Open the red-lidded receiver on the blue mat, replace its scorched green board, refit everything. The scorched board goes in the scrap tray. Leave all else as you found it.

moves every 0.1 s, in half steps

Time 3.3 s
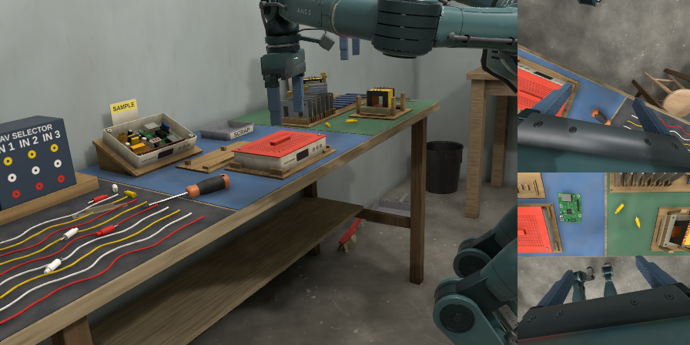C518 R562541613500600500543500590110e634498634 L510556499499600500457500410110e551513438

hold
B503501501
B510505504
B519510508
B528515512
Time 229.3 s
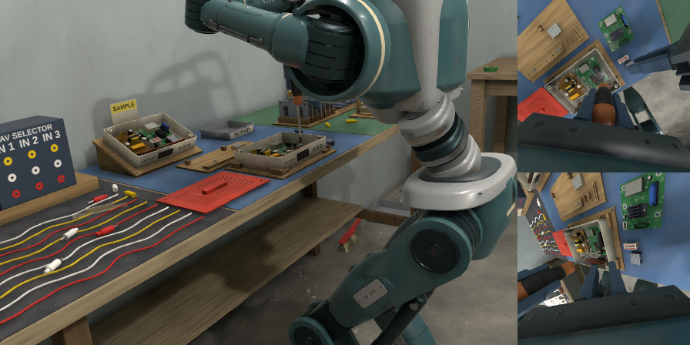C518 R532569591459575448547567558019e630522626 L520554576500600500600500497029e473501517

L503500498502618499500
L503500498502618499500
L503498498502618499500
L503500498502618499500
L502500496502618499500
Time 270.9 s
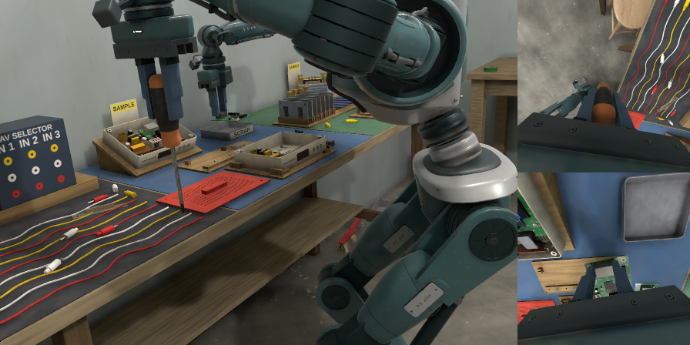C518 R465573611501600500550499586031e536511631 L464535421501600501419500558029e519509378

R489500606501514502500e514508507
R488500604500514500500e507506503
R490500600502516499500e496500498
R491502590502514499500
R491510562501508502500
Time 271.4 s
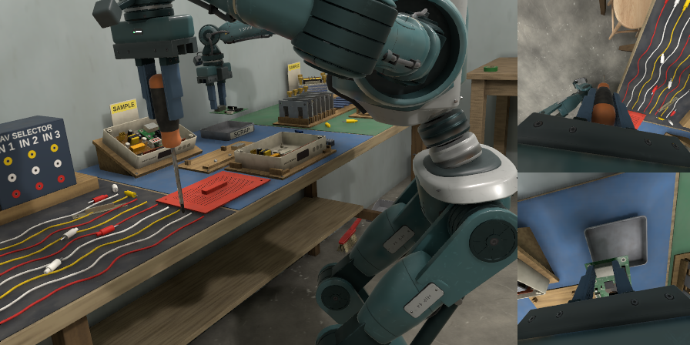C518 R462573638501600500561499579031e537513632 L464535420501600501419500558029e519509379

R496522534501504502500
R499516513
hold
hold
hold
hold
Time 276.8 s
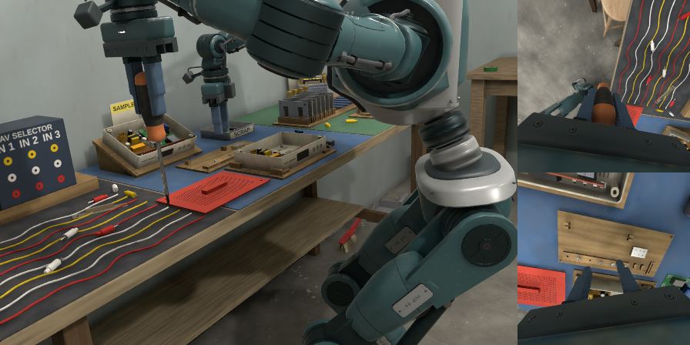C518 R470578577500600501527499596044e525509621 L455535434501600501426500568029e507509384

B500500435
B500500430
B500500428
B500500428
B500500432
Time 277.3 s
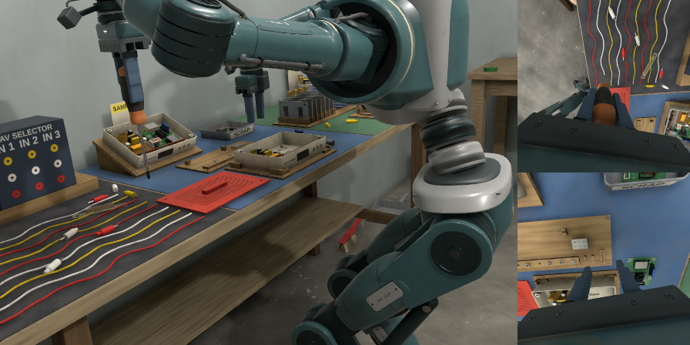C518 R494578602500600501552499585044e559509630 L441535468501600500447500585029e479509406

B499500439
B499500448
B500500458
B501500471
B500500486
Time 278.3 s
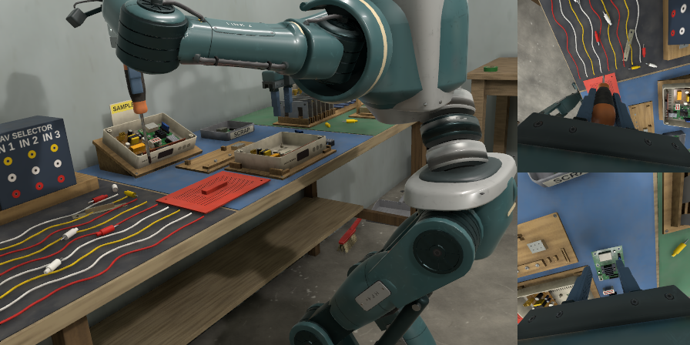C518 R511578613501600501565499576044e583509630 L438535490501600500462500592029e462509425

R501518502
R503538501
R504550502498502501500
R504550502
R502544503
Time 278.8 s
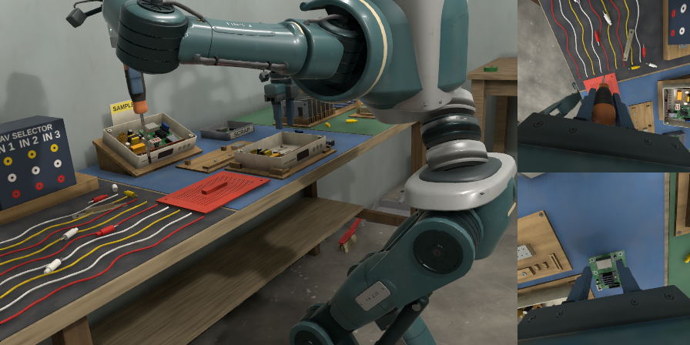C518 R512589613500600500566500575044e583514630 L438535490501600500462500592029e462509425

R501538502
R500532500
R500524500
R500514500
hold
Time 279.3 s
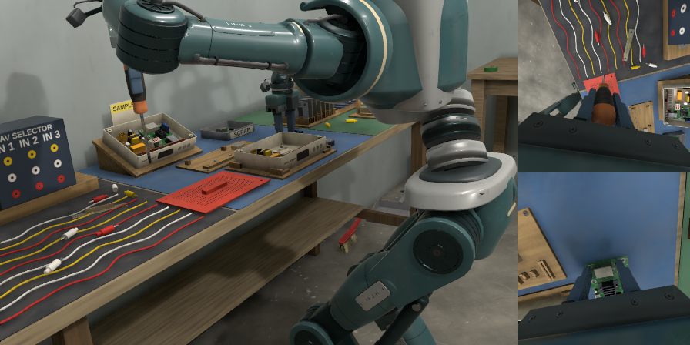C518 R512595614500600500566500575044e582517631 L438535490501600500462500592029e462509425

hold
R500498500500500500494
hold
R500500500500500500494
hold
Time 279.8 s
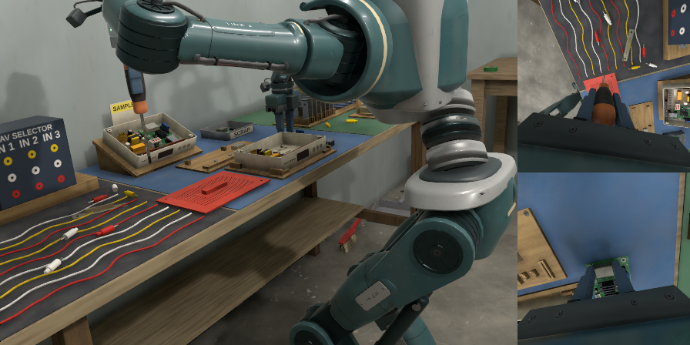C518 R512595614500600500566500575033e582517631 L438535490501600500462500592029e462509425

R500500500500500500494
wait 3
R500500500500500500494
hold
hold
R500486500
R500470500
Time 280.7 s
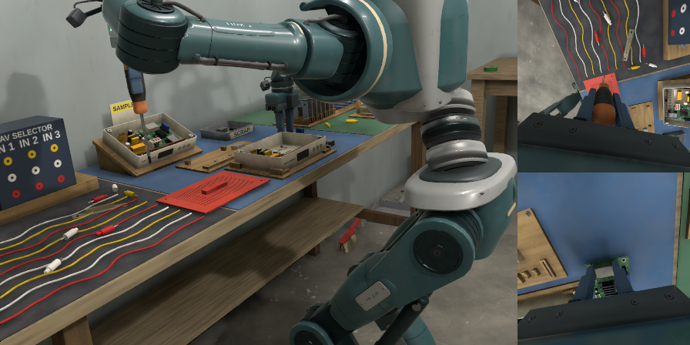C518 R512593614500600500566500575031e582517631 L438535490501600500462500592029e462509425

R499448498
R497434492e505464497
R491438468
R485456438500498500500
R479478418500496500500
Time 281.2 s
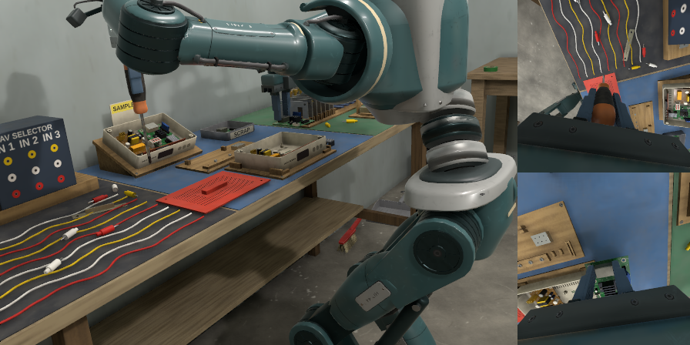C518 R510579604500600500565500576031e580509629 L438535490501600500462500592029e462509425

R477492412502496499500
R477500407
R477502407500496500500
R479510415e442496474
R484518429499498498500e446500473
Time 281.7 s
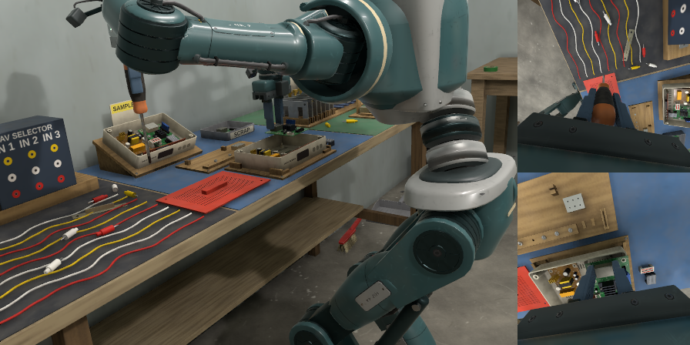C518 R504580580501600501563499578031e564508623 L438535490501600500462500592029e462509425

R491526458499498498500
R496530486
R500520500
hold
hold
hold
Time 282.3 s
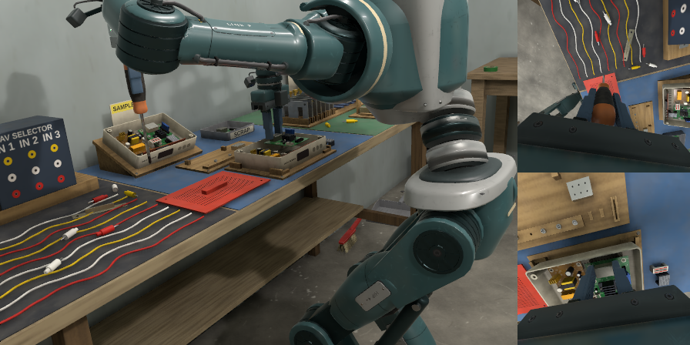C518 R503585576501600501562499578031e559510621 L438535490501600500462500592029e462509425

R500508500499498503500
R500514500498498504500
R500518500
R500518500
R500516500
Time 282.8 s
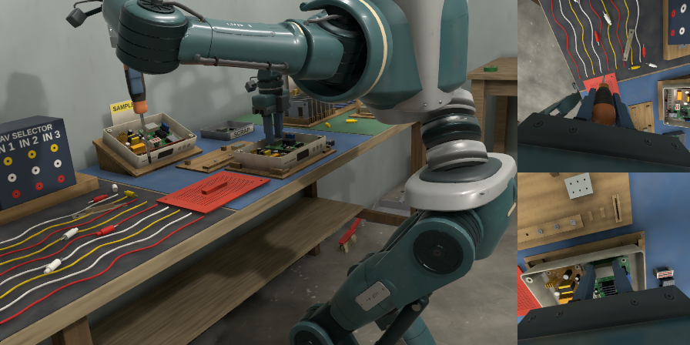C518 R503589576499600500561501579031e560512621 L438535490501600500462500592029e462509425

R500514500
R500510500
hold
hold
R500502500500500500513
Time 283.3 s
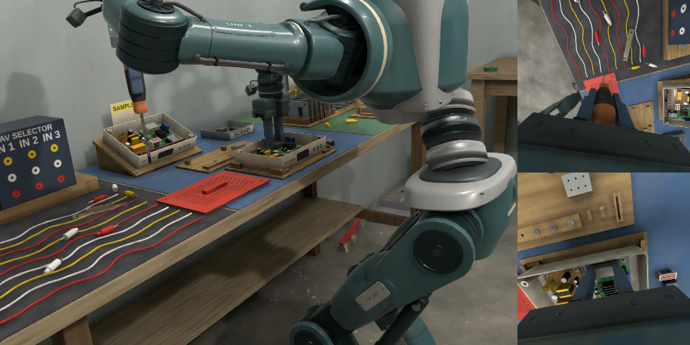C518 R503591576500600500561500579031e559513621 L438535490501600500462500592029e462509425

hold
hold
hold
hold
hold
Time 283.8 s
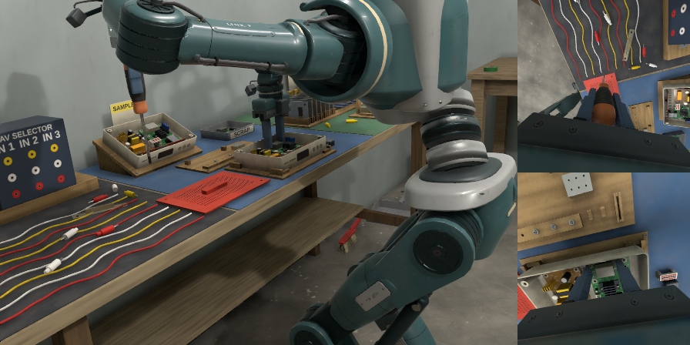C518 R503591576500600500561500579044e559513621 L438535490501600500462500592029e462509425

R501478502
R496456501500500500494
R468448499
R438458501
R413476500502500499494
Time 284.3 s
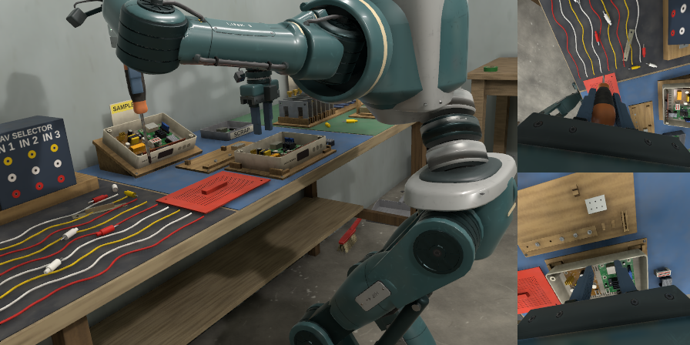C518 R493580576500600500561500579034e556510619 L438535490501600500462500592029e462509425

R406496500502502499500
R419518501500502500494
R439532502500500500500e457520464
R467540501500500500494
R490536499501500502500
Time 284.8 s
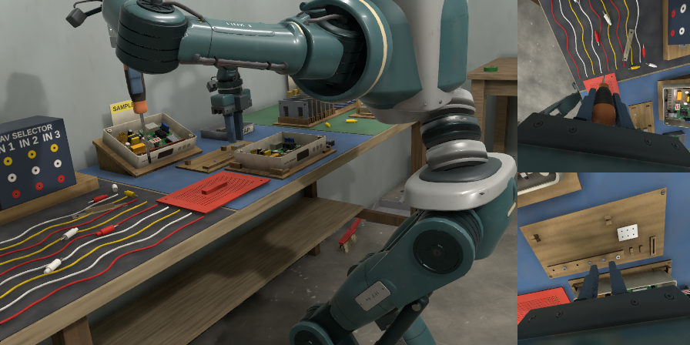C518 R477587576501600500562499578020e543514608 L438535490501600500462500592029e462509425

R501524502
hold
hold
hold
R499510498
R499522498498500501500
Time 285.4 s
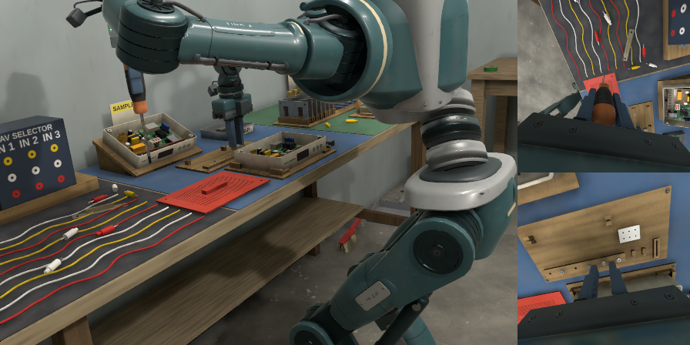C518 R477589576500600501562499578020e542516608 L438535490501600500462500592029e462509425

R500526500
R500520500
R500512500
hold
hold
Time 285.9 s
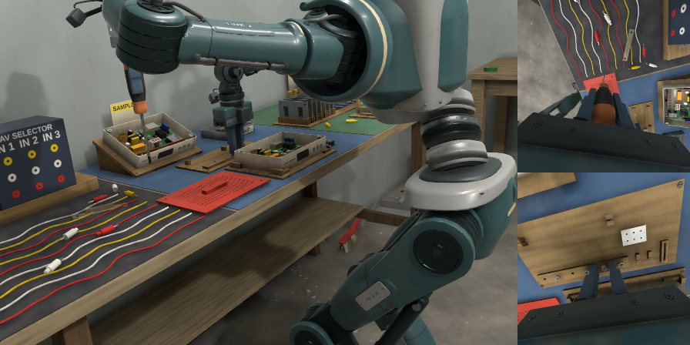C518 R477594576500600500562500578020e542519608 L438535490501600500462500592029e462509425

R500500500500500500493
hold
hold
R500500500500500500495
hold
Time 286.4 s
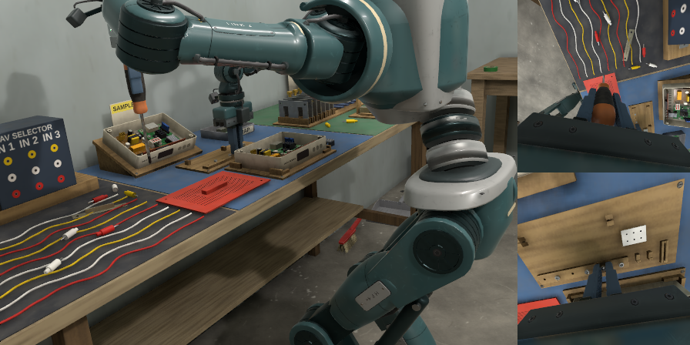C518 R477594576500600500562500578009e542519608 L438535490501600500462500592029e462509425

R500500500500500500497
hold
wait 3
R500492500
R500482500
R500462500
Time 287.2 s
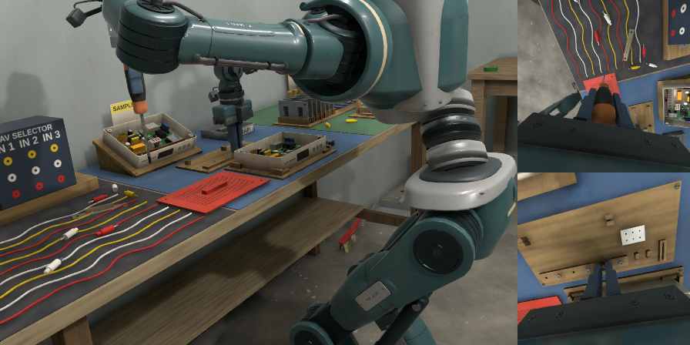C518 R477592576500600500562500578008e542518609 L438535490501600500462500592029e462509425

R504444499500498500500
R528440498500486500500
R554452498500472500500
R570472497499462498500
R579490496499456498500
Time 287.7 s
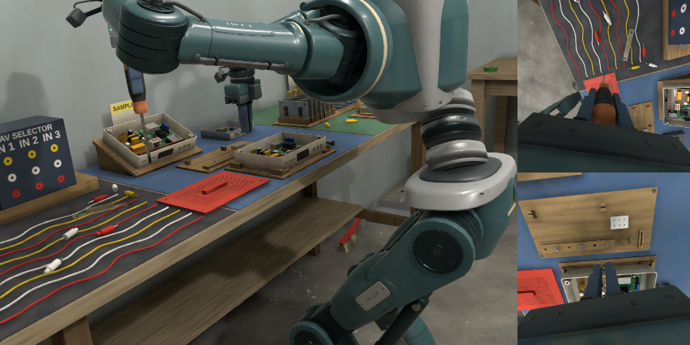C518 R487579576500600500546500589008e550510615 L438535490501600500462500592029e462509425

R582500496500456500500
R582500496500456500500
R582500496501456497500e549488527
R582500496501458497500
R576506495499460498500
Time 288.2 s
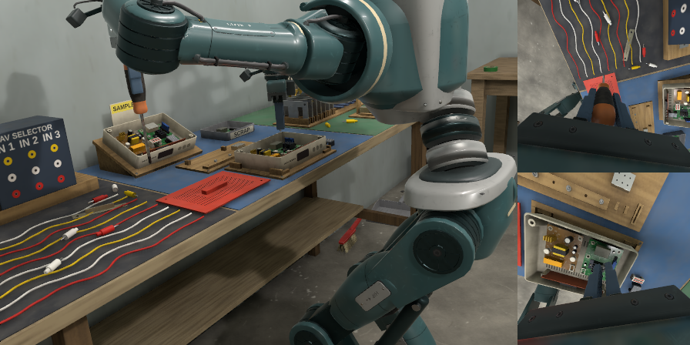C518 R510579575500600501506499600008e565508623 L438535490501600500462500592029e462509425

R564514496499466498500
R539528498499480498500
R514534500500492500500
R503524501
hold
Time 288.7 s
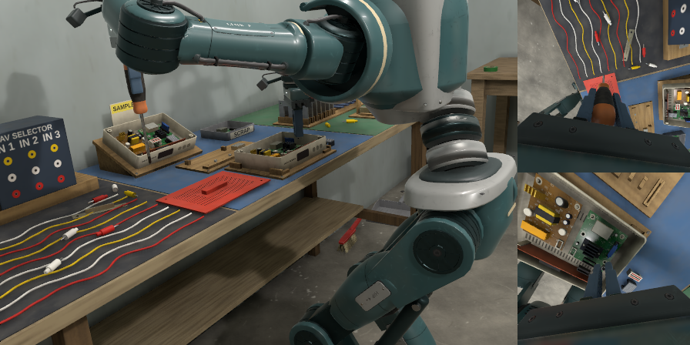C518 R519586574500600501488499599008e570512626 L438535490501600500462500592029e462509425

hold
hold
R504508502
R509518503
R507520503
R503514501
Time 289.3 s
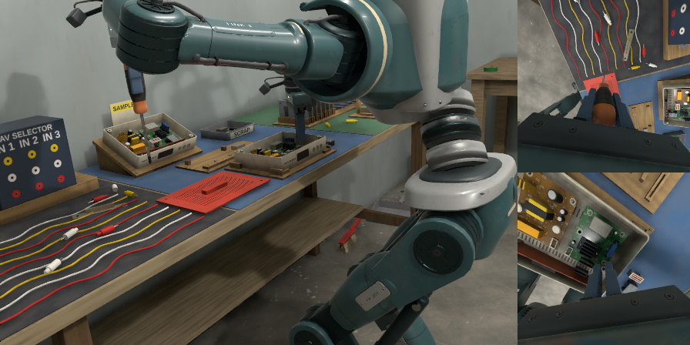C518 R520589575500600501489499599008e570513627 L438535490501600500462500592029e462509425

R500508500
hold
hold
hold
R500506500
R500514500
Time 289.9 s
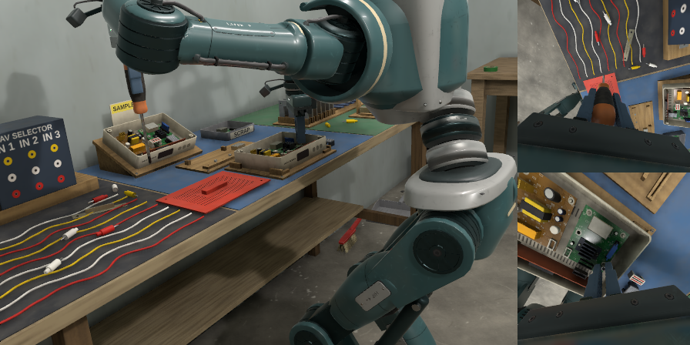C518 R520590575500600501489499599008e570514627 L438535490501600500462500592029e462509425

hold
hold
hold
R500502500
R500502500498500501506
hold
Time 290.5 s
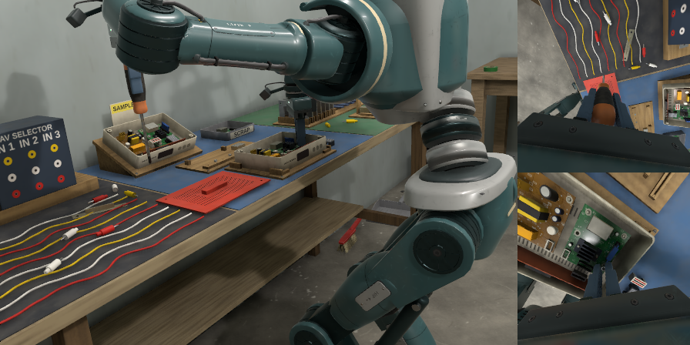C518 R520592575500600500489500599011e570515627 L438535490501600500462500592029e462509425

hold
hold
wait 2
R500478500
R496456501500502500500e502468496
R477446498502510499500e490466492
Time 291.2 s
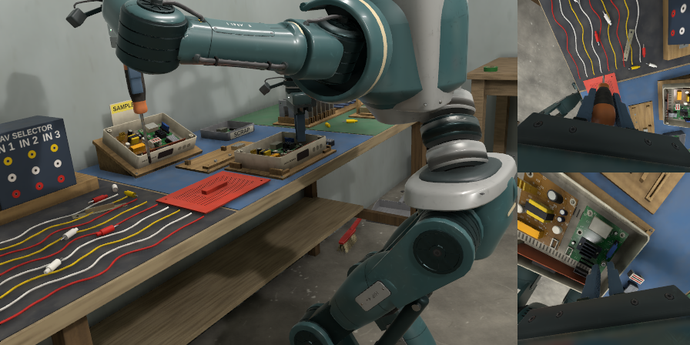C518 R520587575500600500489500599014e571512627 L438535490501600500462500592029e462509425

R453450498502522499500e469474482
R432470495500532500500
R419490494500536500503
R415502494500538500500
R412502494500540500500
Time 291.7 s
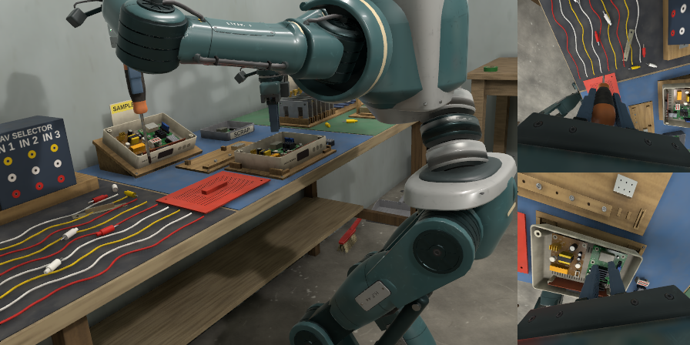C518 R501580574500600500518499598017e558509620 L438535490501600500462500592029e462509425

R413502493500540500500
R415502494503540501500
R413502496503540501500
R417504495501538502500
R433518497501530502500
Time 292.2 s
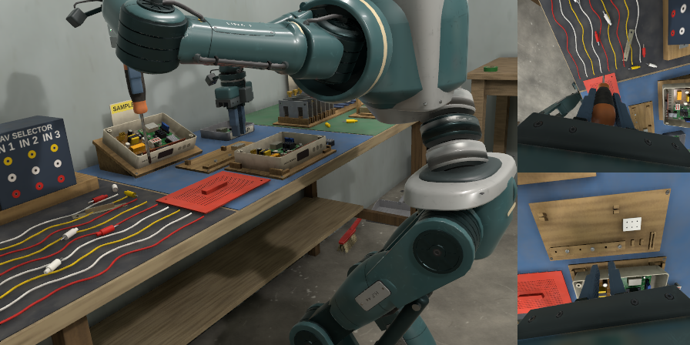C518 R478581572501600501554499584017e542512607 L438535490501600500462500592029e462509425

R453532498501522502500
R476540499501512502500
R493536500
R501520502
R500506500
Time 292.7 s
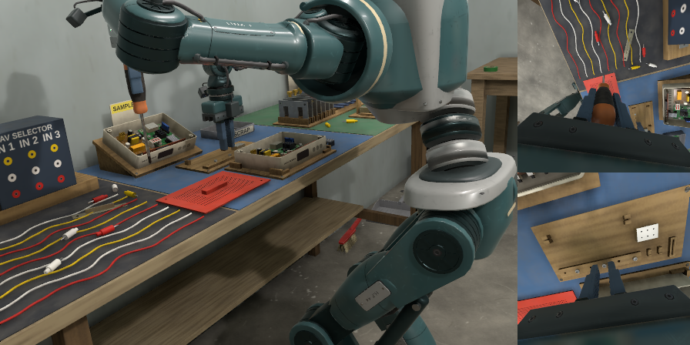C518 R471589571501600501562499578017e537518603 L438535490501600500462500592029e462509425

hold
R500500500
hold
R502510499498500501500
R503522498497500502500
R503524501
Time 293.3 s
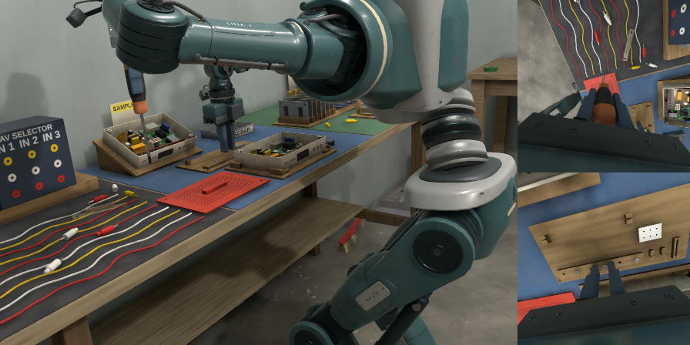C518 R472591571500600500562500578017e538519603 L438535490501600500462500592029e462509425

R501520502
R500512500
hold
R500500500
R500500500500500500493
